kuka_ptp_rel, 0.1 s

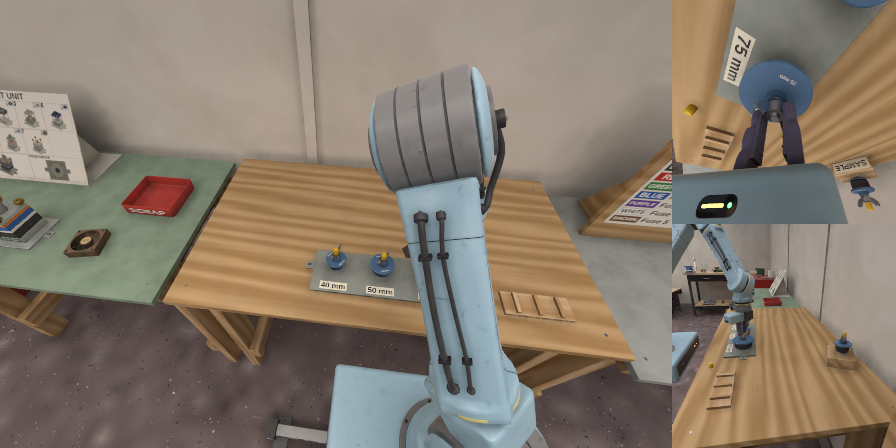R joints -42 32 -54 131 33 44 -10, 427 0 78, -1 1 -100, 73 68 0, 19. Torso joints 508. Base. Camera 17 194 653, 65 8 -76, 12 -99 0

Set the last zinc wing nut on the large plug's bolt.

GRIP(31.9)
